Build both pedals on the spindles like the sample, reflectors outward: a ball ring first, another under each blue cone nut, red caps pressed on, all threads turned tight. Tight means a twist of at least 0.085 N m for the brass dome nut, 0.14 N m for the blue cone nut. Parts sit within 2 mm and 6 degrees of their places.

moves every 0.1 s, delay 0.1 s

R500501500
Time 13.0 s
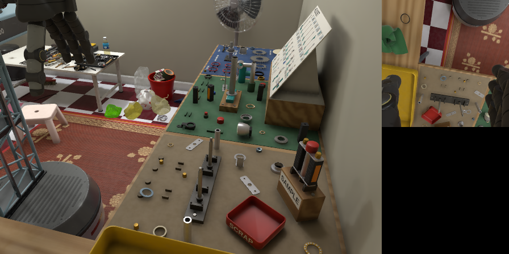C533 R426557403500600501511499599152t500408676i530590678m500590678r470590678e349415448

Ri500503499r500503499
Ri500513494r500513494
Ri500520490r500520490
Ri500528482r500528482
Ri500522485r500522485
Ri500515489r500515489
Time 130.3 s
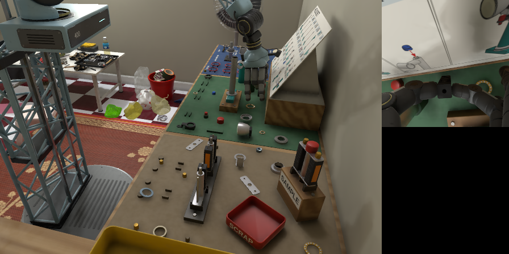C533 R576627542531595503455517413018t500477657i530600675m500519660r470600674e477483568

R492453475e486463492
R486464457e494463480
R483480441e504468469
R481494436e510475464
R480501435e513481461
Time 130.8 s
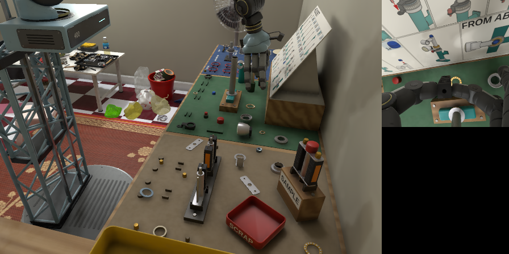C533 R571608526531595503455517413018t500477657i530599675m500519660r470598676e473465560

R480501435e513484461
R479501435e512486461
R480501435e512489462
R480502435e512493462
R480501435e511494462
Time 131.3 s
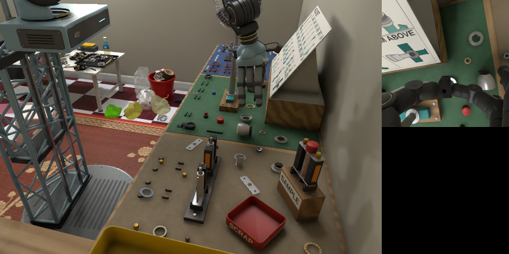C533 R559608488531595503455517413018t500477657i530599675m500519660r470598676e480457539

R479501435e511496462
R479502436e511499462
R481512439e515508462
R483524445e519518464
R489539463e522528472
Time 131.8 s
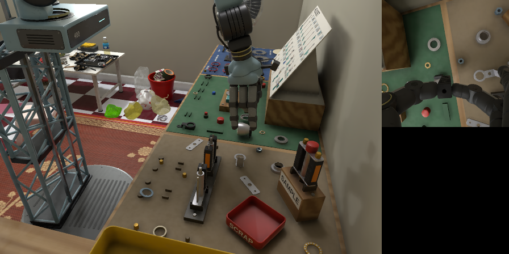C533 R548611455531595503455517413018t500477657i530599675m500519660r470598676e487457519

R494548481e521533482
R498542494e516530491
R499528499e510520497
R499513501
hold
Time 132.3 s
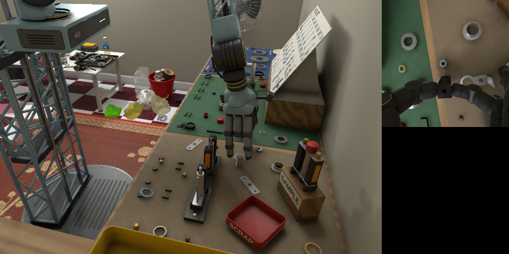C533 R546630447531595503455517413018t500477657i530599675m500519660r470598676e496472509

hold
hold
hold
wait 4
R501503501496500495500
R500505501493500491500e500507521
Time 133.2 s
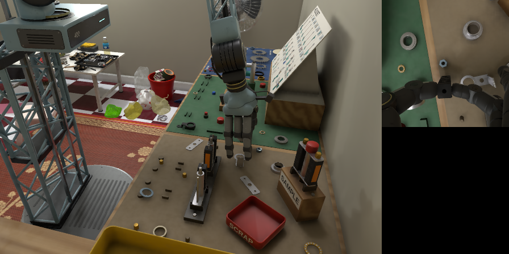C533 R546630447531595502455517412018t500477657i530599675m500519660r470598676e497473509

R498506501491500489500e501519540
R500506501490500489500
R500506500493500492500
R500506499
hold
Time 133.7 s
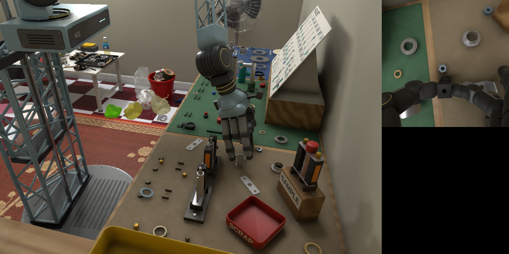C533 R546632448545589490457512410018t500477657i530599675m500519660r470598676e497482524

R500503500
R499502500499500500500
R500502500
hold
Rt500503500i500499500m500494497
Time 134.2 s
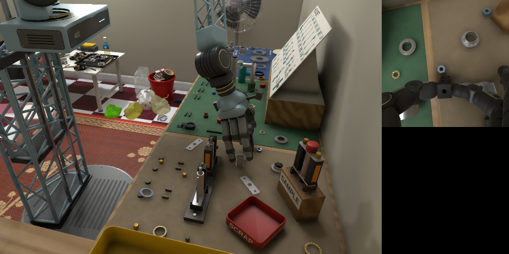C533 R546633447546588489457511410018t500477657i530599675m500518660r470598676e497483526

Rt500501500m500498499
Rt500499500i500501500m500501500
Ri500501500
Rt500499500m500501500
Rt500499500m500501500
Rt500498500m500501500
Rm500501500
hold
Rt500497500m500503500
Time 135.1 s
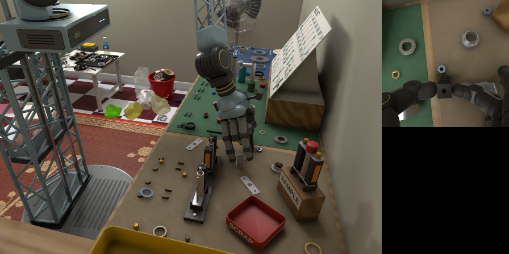C533 R546633447546588489457511410023t500475657i530599675m500521660r470598676e498483526

R500500500
R500499500
R499497500
R499491500499497501500i500507496m500502500r500508496
R500484500497492503500t500501501i500514491r500515491
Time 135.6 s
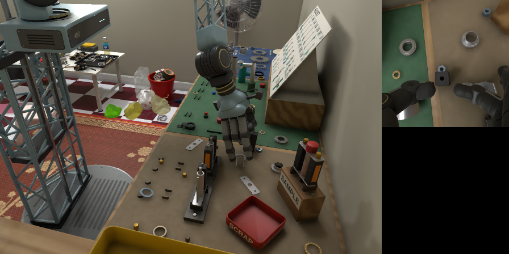C533 R546632447546588489457511410028t500472657i530599675m500524660r470598676e497483526

R501482500492481508500i500515491r500514491
R501484500488470513500t500500501i500515490m500501500r500511492
R501489500487462515500i500513490r500511492e496494505
R501493500488459516500i500507494r500511491e499502506
R500496500490458516500i500505496r500509493e501507506
